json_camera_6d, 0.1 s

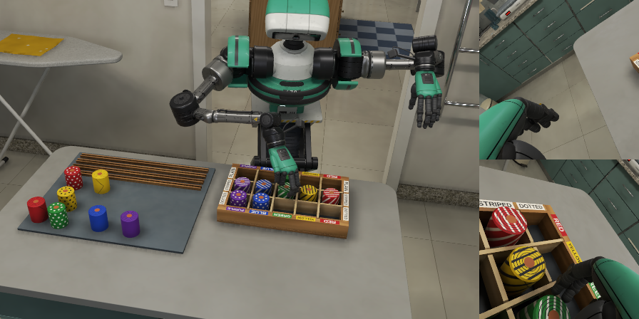R 150 88 1645, -3 84 55, 43 51 -75, 55, tips 15 9 125, 24 80 126, 6 79 125, -10 43 56, -22 41 51. L 559 -141 1621, -2 83 55, 0 -55 83, 96, tips 15 12 123, 21 -106 124, 4 -106 125, -13 -107 122, -28 -104 102. Base. Camera 1057, 2 -83 -55
{"right": {"position": [0.150, 0.088, 1.645], "rotation": [0.901, -0.215, 0.378, 0.434, 0.505, -0.746], "gripper": 0.055, "thumb": [0.015, 0.009, 0.125], "index": [0.024, 0.080, 0.126], "middle": [0.006, 0.079, 0.125], "ring": [-0.010, 0.043, 0.056], "little": [-0.022, 0.041, 0.051]}, "left": {"position": [0.559, -0.141, 1.621], "rotation": [-1.000, -0.019, -0.012, 0.001, -0.553, 0.833], "gripper": 0.096, "thumb": [0.015, 0.012, 0.123], "index": [0.021, -0.106, 0.124], "middle": [0.004, -0.106, 0.125], "ring": [-0.013, -0.107, 0.122], "little": [-0.028, -0.104, 0.102]}, "base": [0.000, 0.000, 0.000]}

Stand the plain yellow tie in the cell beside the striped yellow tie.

{"right": {"position": [0.131, 0.066, 1.633], "rotation": [0.908, -0.206, 0.365, 0.418, 0.509, -0.752], "gripper": 0.071, "thumb": [0.015, 0.004, 0.125], "index": [0.024, 0.090, 0.125], "middle": [0.006, 0.089, 0.125], "ring": [-0.010, 0.041, 0.063], "little": [-0.022, 0.039, 0.056]}, "left": {"position": [0.559, -0.141, 1.621], "rotation": [-1.000, -0.019, -0.012, 0.001, -0.553, 0.833], "gripper": 0.096, "thumb": [0.015, 0.012, 0.123], "index": [0.021, -0.106, 0.124], "middle": [0.004, -0.106, 0.125], "ring": [-0.013, -0.107, 0.122], "little": [-0.028, -0.104, 0.102]}, "base": [0.000, 0.000, 0.000]}
